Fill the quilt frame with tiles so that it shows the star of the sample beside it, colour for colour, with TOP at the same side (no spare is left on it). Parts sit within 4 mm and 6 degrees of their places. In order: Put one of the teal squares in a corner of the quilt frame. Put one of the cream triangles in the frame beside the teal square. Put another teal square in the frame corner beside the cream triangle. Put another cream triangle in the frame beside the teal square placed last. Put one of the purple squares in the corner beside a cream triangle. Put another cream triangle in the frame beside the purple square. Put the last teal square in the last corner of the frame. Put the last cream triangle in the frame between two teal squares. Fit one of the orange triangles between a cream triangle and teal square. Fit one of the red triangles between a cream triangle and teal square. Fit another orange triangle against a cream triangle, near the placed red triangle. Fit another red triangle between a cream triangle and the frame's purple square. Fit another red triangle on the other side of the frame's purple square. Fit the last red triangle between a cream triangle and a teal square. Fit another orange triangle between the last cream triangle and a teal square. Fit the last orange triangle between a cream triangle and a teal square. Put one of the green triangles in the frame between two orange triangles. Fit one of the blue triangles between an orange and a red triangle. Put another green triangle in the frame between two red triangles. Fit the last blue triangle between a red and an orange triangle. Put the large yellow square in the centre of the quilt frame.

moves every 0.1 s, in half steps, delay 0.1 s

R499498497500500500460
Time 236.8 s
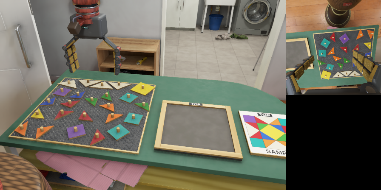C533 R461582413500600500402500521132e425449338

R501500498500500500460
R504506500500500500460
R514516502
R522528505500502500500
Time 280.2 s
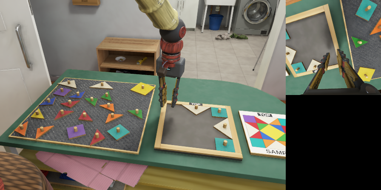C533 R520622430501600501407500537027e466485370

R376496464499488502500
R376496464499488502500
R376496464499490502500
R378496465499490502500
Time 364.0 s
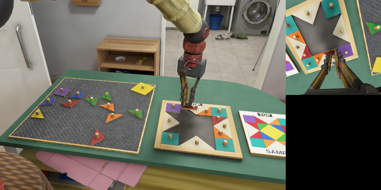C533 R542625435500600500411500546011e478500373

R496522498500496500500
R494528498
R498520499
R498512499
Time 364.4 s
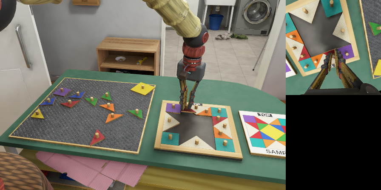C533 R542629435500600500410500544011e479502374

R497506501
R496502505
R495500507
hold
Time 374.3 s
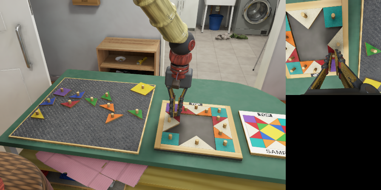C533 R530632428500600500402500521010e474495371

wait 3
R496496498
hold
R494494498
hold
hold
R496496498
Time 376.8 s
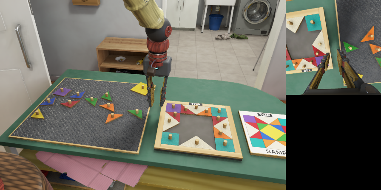C533 R508622433501600500404501527027e461484370

R368496524499512502500
R368496524500512500500
R368498524501512503500
R368498524501512503500
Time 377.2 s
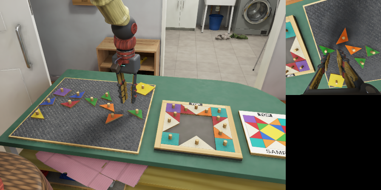C533 R481622438501600500407501536027e447479373

R368496524499512502500
R367496526499512502500
R368500524501512503500
R370506525501512503500
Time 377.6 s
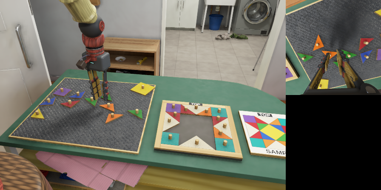C533 R453622444501600500410501544027e433476376

R372512524501512503500
R380514520501512503500
R396514519501510503500
R429510513501506503500
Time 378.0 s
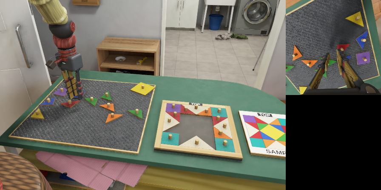C533 R427625449501600500414501552027e420477379

R465506507
R488500502
hold
hold
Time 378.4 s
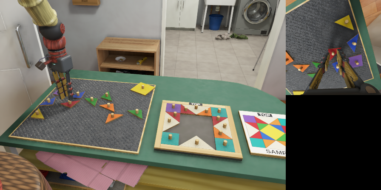C533 R419627450500600500415500553027e415478381

R503498499500500500500
hold
R503506499
R505518498
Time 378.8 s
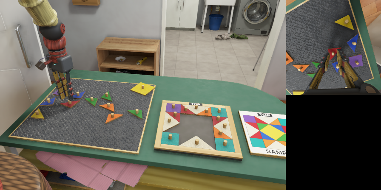C533 R419627450500600500415500553027e415479381

R505528498
R503526497
R501516498
R502504496
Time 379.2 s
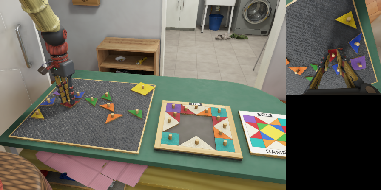C533 R420633451500600500415500553027e415482384

hold
hold
hold
hold
hold
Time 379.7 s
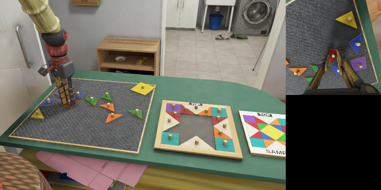C533 R420633450500600500415500553027e415482384

R503498497
R505498498
hold
hold
hold
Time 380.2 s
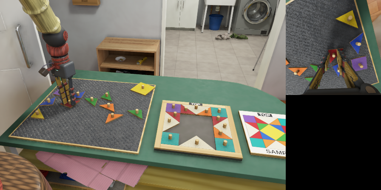C533 R420633451500600500415500553027e416483385

R501496498500500500482
hold
hold
hold
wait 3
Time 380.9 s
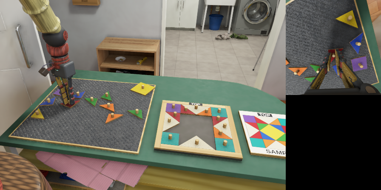C533 R420633451500600500415500553011e416483385

hold
R502490496500500500497
R502474496
R506456496
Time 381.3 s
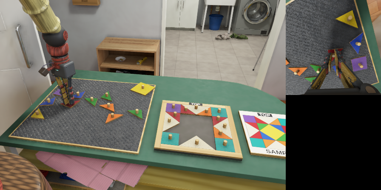C533 R420633450500600500415500553010e416482384

R517446492
R538448483500498500500
R566460474500494500500
R589476464500492500500
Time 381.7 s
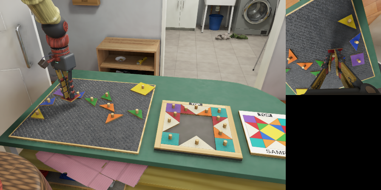C533 R424624449500600500415500553010e417476379

R605488458500490500500
R611496454500490500500
R614498453500490500500
R616496454499490497500
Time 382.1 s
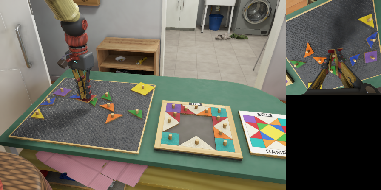C533 R444621441499600500412499547010e427473373

R616496454499490497500
R614498453499490497500
R614498453501490498500
R615498456501490498500
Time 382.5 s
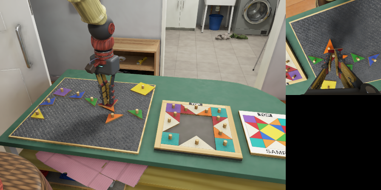C533 R468621431499600500409499540010e439473369

R615498456499490497500
R615498456499490497500
R614500453498490499500
R613502455499490497500
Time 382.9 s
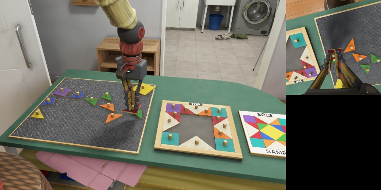C533 R493621422499600501406499534010e451475364

R613508455499490497500
R608510455499490497500
R600512460499490497500
R577510468501492498500
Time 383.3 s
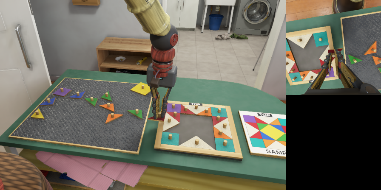C533 R517623413499600500404499527010e464480361

R548506479
R522502490499498497500
hold
hold
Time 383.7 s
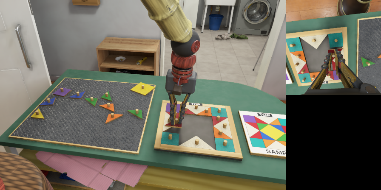C533 R529625408499600500403499523010e471483359

R498496499501500498500
hold
hold
hold
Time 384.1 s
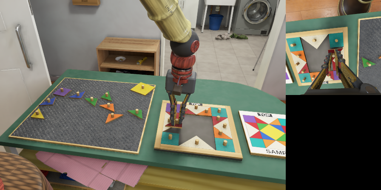C533 R529625408500600500403500523010e471483359

R496496500
R493496501
R494494499
hold
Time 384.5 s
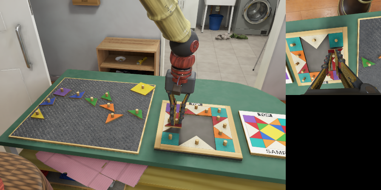C533 R529625408500600500403500523010e471483359

hold
hold
R498510499
R500524500
R498528499
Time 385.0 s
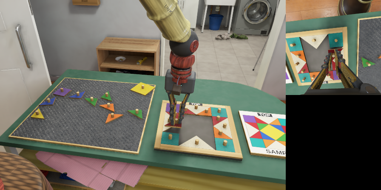C533 R529625408500600500403500523010e471484359

R498522499
R496514498
R494508498
R493502497
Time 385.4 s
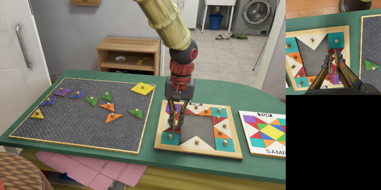C533 R529631408500600500403500523010e473487361

R489500495
R491498496
R494498498
hold
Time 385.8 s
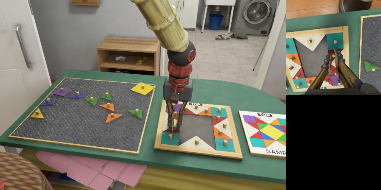C533 R527632408500600500403500523010e473487361

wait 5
R499496497
hold
hold
hold
R497496497500500500517
hold
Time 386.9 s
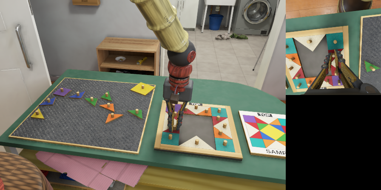C533 R527632408500600500403500523010e473487361

hold
hold
hold
hold
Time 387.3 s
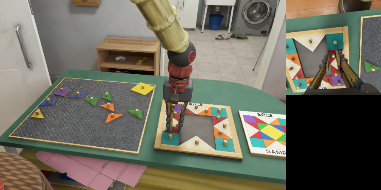C533 R527632408500600500403500523024e473487361

R498490499
R498476499
R491462501
R481456505
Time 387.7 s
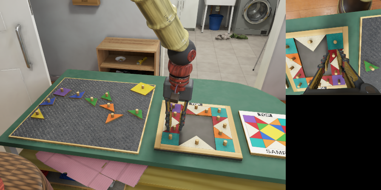C533 R528631408500600500403500523027e472486360

R460458511
R435468520500502500500
R410482527500504500500
R395490531500504500500
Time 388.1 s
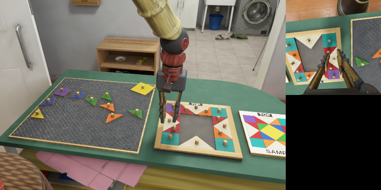C533 R520623410500600500403500523027e466480359

R388496533500504500500
R386498532499504502500
R386504532499504502500
R387508534
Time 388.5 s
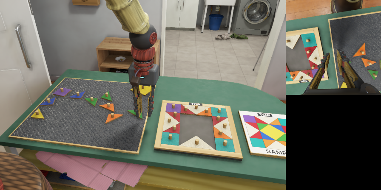C533 R497623417501600500404501526027e454475363

R393512532502504501500
R400512529501504503500
R423510522
R453506513
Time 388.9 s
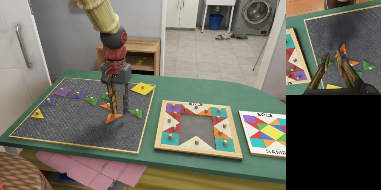C533 R475625425501600500404501529027e443474367

R481502505
R493500501502502501500
hold
hold
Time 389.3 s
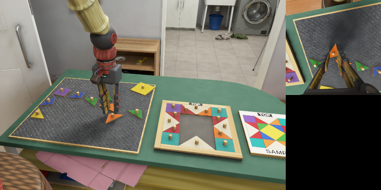C533 R468627427500600500405500530027e440475369

hold
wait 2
R503498499
hold
hold
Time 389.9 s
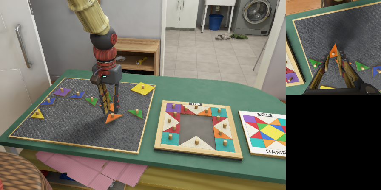C533 R468627427500600500405500530027e440475369

hold
R498510499
R498524499
R499528497
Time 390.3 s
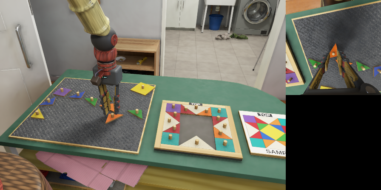C533 R468629427500600500405500530027e441475370

R501520498
hold
R499500497
hold
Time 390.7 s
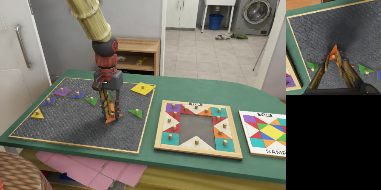C533 R469633427500600500405500530027e442479372

hold
R500496500500500500482
hold
hold
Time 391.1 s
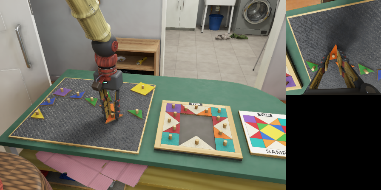C533 R468633427500600500405500530027e442479372

hold
hold
hold
R499498497
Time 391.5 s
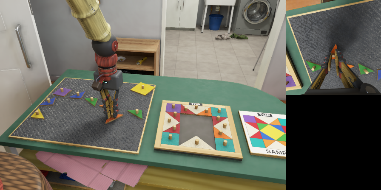C533 R469633427500600500405500530011e442479372

hold
R499494497500500500497
R499480497
R501464498
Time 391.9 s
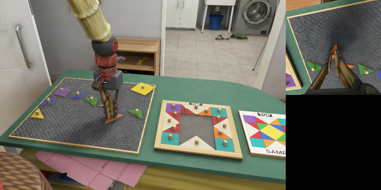C533 R468633427500600500405500530011e442478372

R511452494
R523450486
R549456477
R572470468500502500500
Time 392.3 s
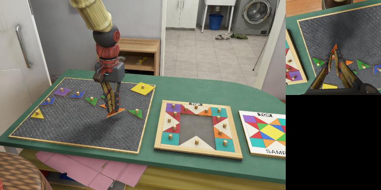C533 R472623425500600501405500530010e441473367

R594484460500504500500
R602494455
R606498452498504499500
R606498452
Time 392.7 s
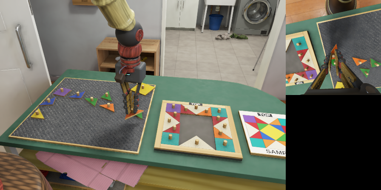C533 R492621417500600501405499532010e449473362

R606498452
R604500451499504497500
R604506451
R603512453501504498500
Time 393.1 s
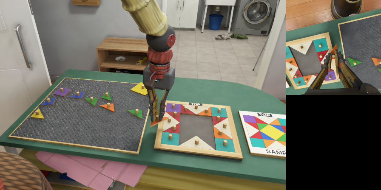C533 R514621407500600500406499535010e461476357

R595512456
R584510462499502497500
R555506473
R528504486
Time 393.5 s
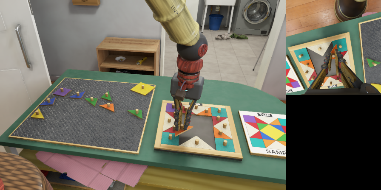C533 R534624399499600500407499536010e472481354

R509500495
hold
hold
hold
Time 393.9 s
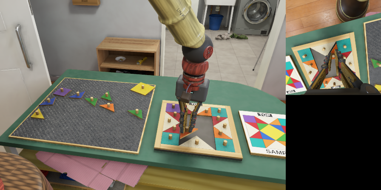C533 R536625398500600500407500536010e475483353

hold
R496496498
hold
hold
R496496498
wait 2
R498508499500498500500
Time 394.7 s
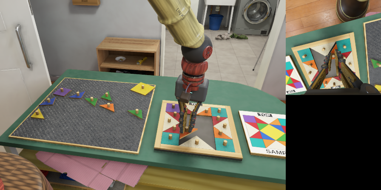C533 R536625398500600500407500536010e474483353

R500522500500494500500
R500528500
R498522499
R497512497
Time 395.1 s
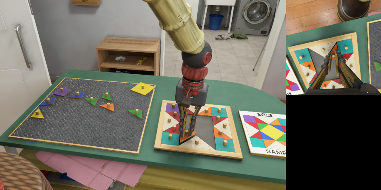C533 R536630398500600500406500534010e476486355

R493506495
R493502491
R491502490
R493500491
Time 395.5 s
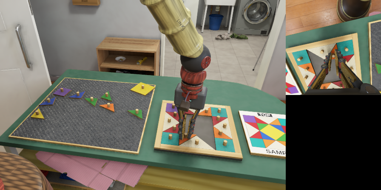C533 R536632397500600500406500534010e477487355

hold
hold
R498498499500500500516
hold
hold
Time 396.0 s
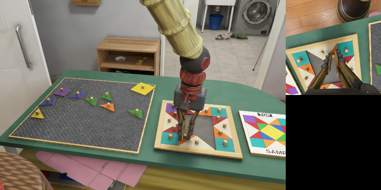C533 R535632396500600500406500534010e477487355

hold
hold
hold
hold
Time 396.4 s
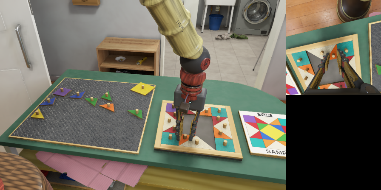C533 R535633396500600500406500534027e477487355

hold
R497494497
R497482497
R496468500
R488458508
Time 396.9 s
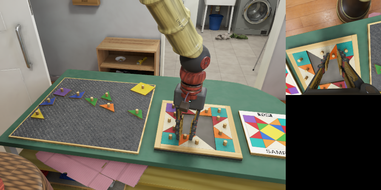C533 R535631396500600500406500534027e476486354

R471456516
R445464533
R420474550500498500500
R398486565
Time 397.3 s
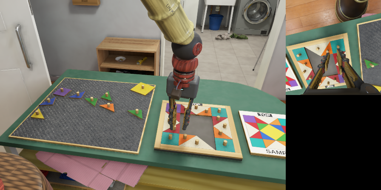C533 R527623401501600500406500534027e471480354

R387494571499498502500
R383496574
R384498572501498503500
R384498572502498501500
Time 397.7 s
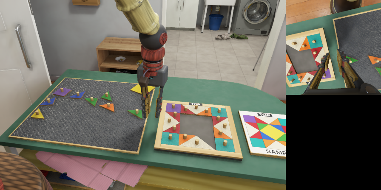C533 R504622417501600499405501532027e459477362

R384500572502498501500
R383506576
R383512574501498503500
R392514569
